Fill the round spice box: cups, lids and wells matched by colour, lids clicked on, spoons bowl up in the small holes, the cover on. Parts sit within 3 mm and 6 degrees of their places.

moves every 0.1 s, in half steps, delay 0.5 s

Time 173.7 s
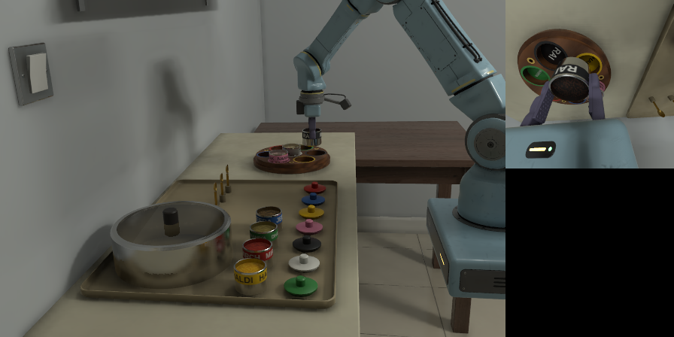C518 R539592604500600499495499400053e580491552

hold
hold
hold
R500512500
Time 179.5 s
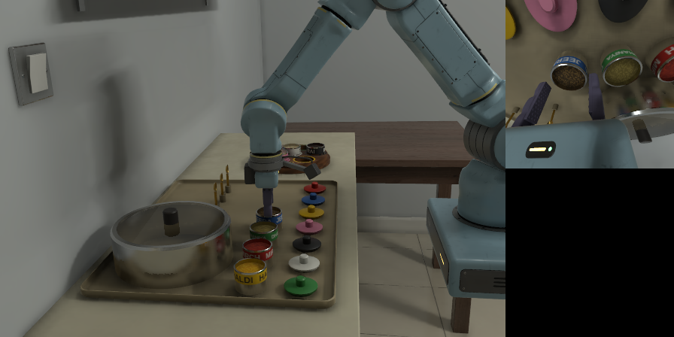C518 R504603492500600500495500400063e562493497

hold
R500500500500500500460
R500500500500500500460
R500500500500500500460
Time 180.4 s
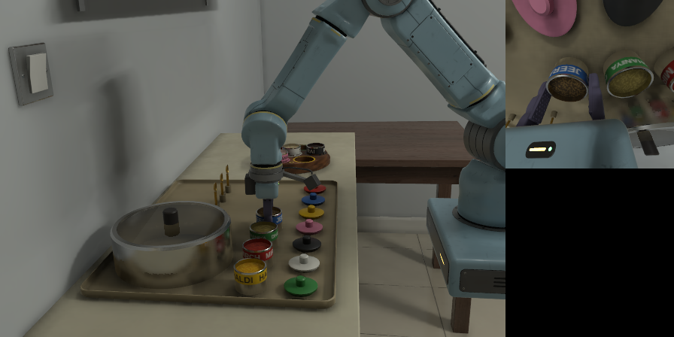C518 R504608493500600500495500400053e559496497

R500426526
R502426554e538468523
R502444580
R501468600
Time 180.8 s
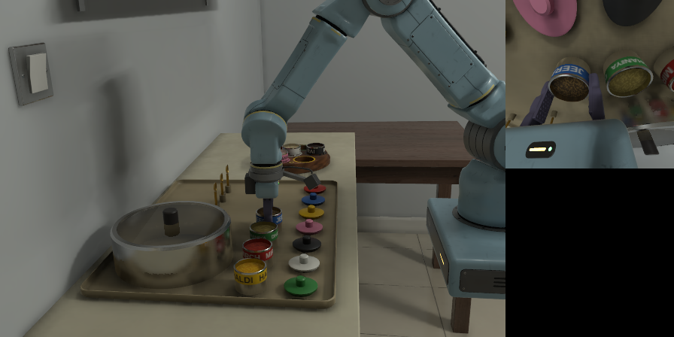C518 R504607492500600500494500400053e560495497

R502488608
R502498610
R502502610
R500504612
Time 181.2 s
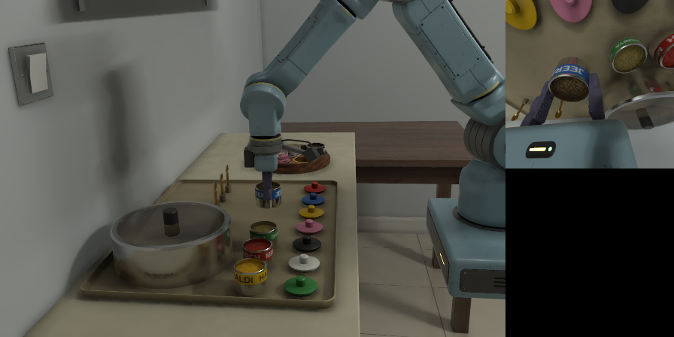C518 R504594499499600500494500400053e567489500

R500504612
R502504608
R502502608
R502502612
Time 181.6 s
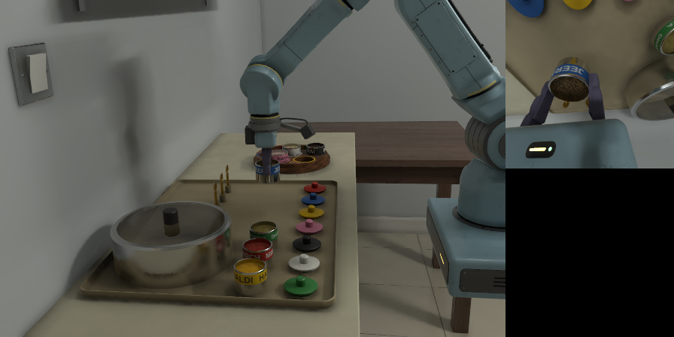C518 R504589521500600500494500400053e568487511

R502504610
R502504610
R502504610
R502502612
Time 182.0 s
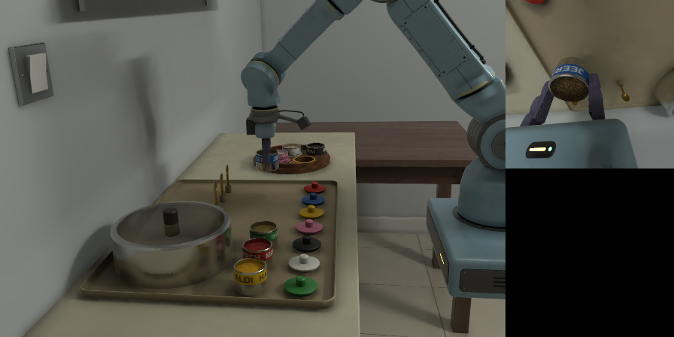C518 R505590545500600500494500400053e566490522

R502502610
R502504610
R502504608
R501506600
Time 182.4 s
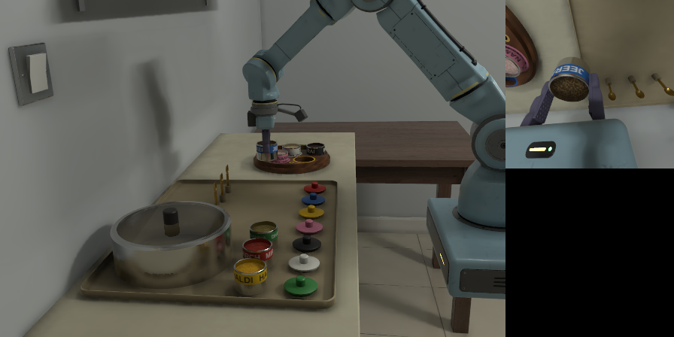C518 R505591569500600500495500400053e564495535

R502508586
R500510562
R501510542
R499508520
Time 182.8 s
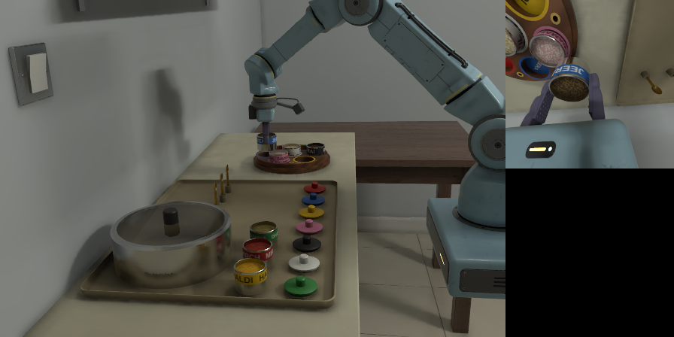C518 R505592593500600499495499400053e562502549

R500504506
R500502500
hold
R500500500
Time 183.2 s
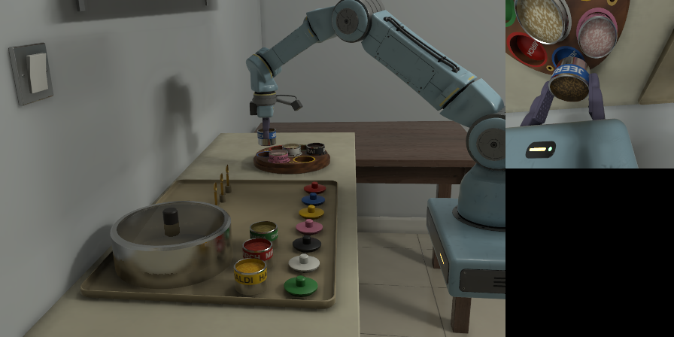C518 R506594612500600499494499400053e561511560

hold
hold
R500514500
R498528500
R498536500
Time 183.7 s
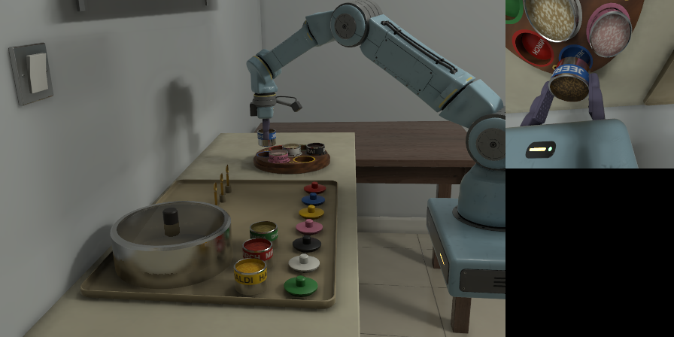C518 R506595615500600500494500400053e560513562

R500534500
R500530500
R500526500
R500520500
R500516500
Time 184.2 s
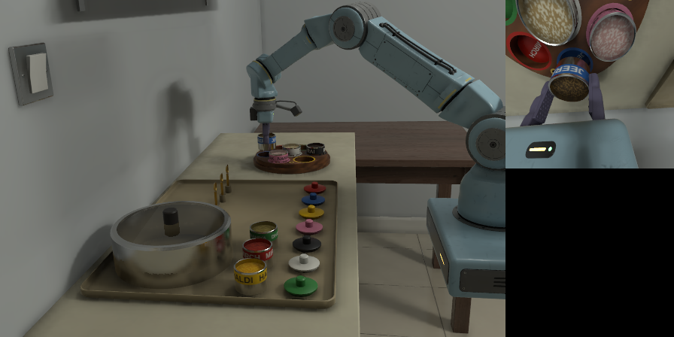C518 R505599615500600500495500400053e560515562

R500510500
R500504500
hold
R500502500500500500500
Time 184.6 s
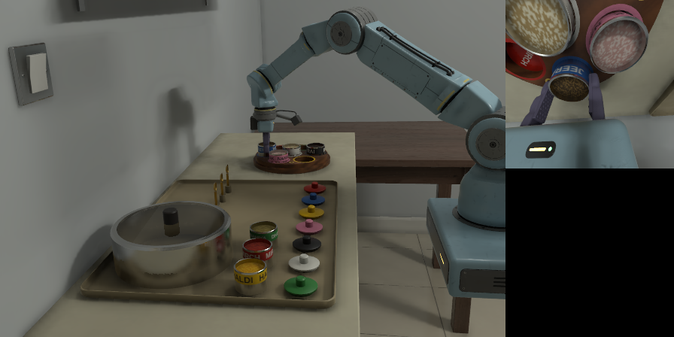C518 R505605615500600500495500400053e558517564

hold
R500502500500500500510
hold
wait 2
R500498500
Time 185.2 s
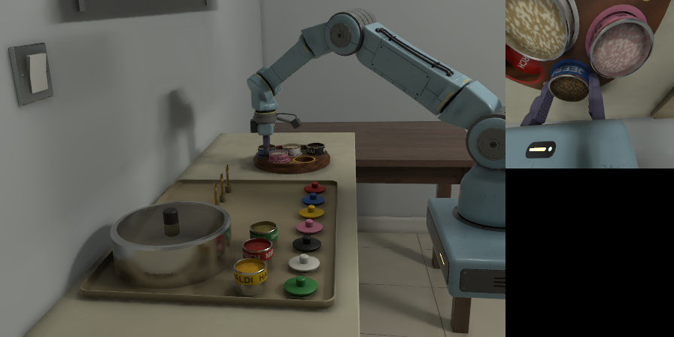C518 R505607615500600500495500400053e558518564

R500486498
R500472494
R499450484
R500440470
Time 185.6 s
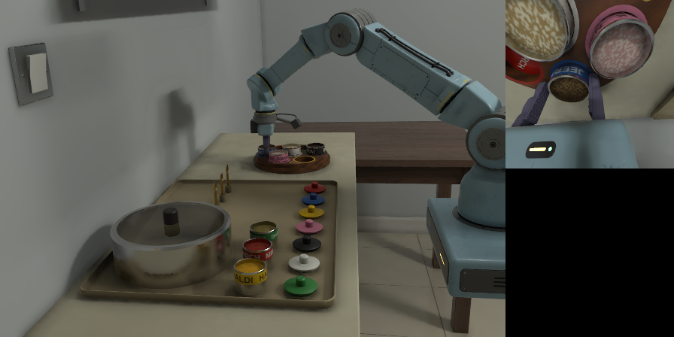C518 R505607615500600500495500400063e558518564

R497458436
R495486402
R496504388
R498506386
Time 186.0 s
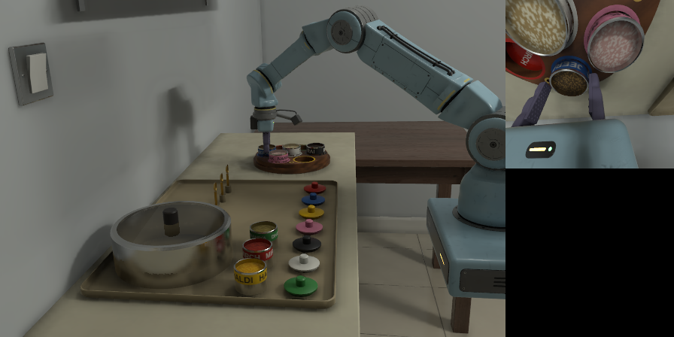C518 R505603614500600500494500400063e558517563

R496504386e501464432
R496504384e499470432
R496504388e502474438
R496504386e504476440
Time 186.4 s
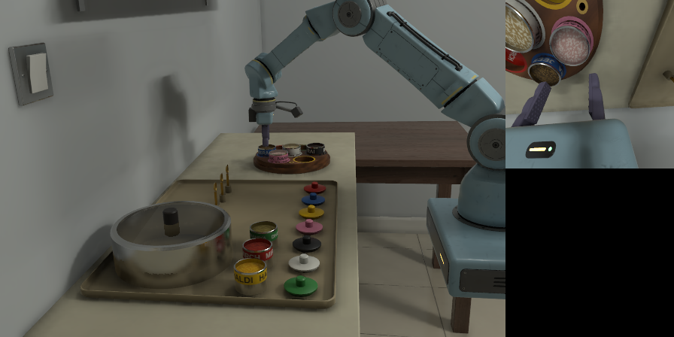C518 R505596598500600500495500400063e561507554

R496504388e504480442
R496504384e504482440
R496502386e502486440
R496504388e502488442
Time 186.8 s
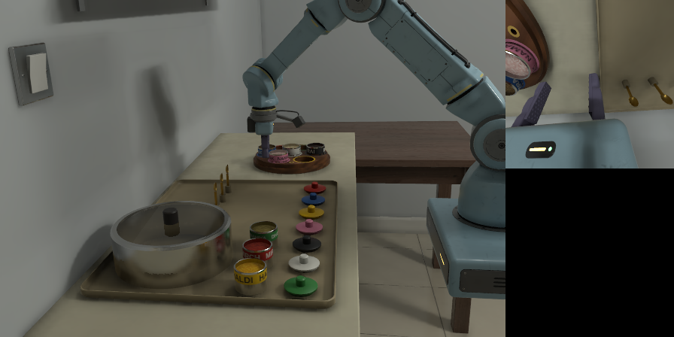C518 R504597573500600500494500400063e561499539

R496504388e502492442
R496504388e502494442
R498504386e502496444
R496504388e500500444
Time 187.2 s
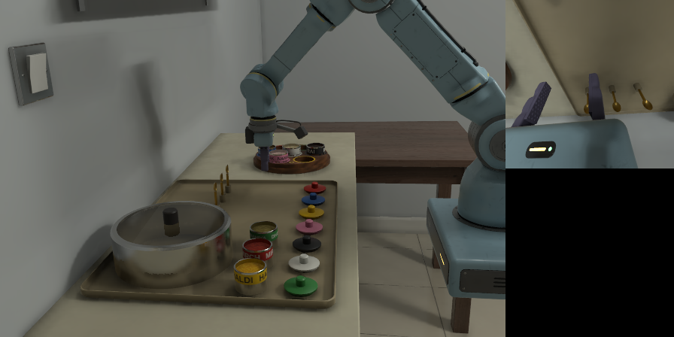C518 R503598548500600500494500400063e562494526

R496504386e500502442
R496504386e500504442
R496504386e500508442
R496504388e500510442
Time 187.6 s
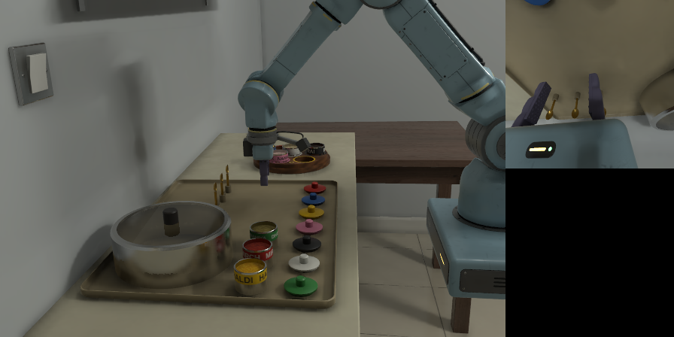C518 R503599524500600501494501400063e562492513

R496504394e500512446
R497502406e499512452
R499502430498500498500e499510464
R499502452
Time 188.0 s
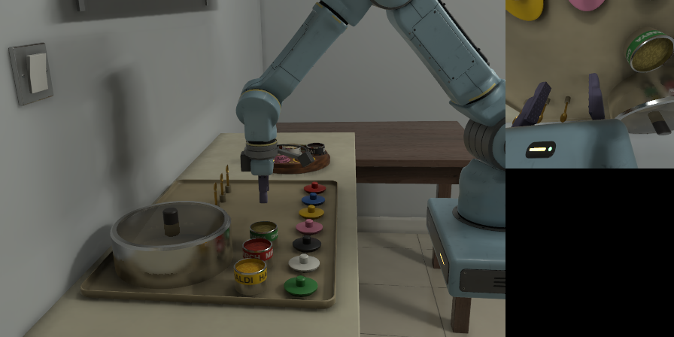C518 R502599499500600501494501400063e563492501

R498502474
R499500490
hold
R500500500
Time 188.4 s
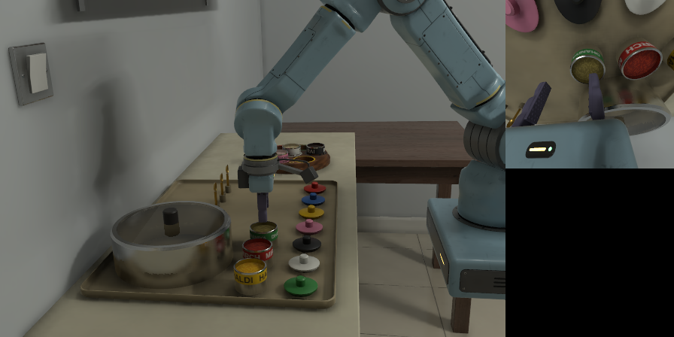C518 R501600478500600501495501400063e563495489

hold
R500500500
hold
hold
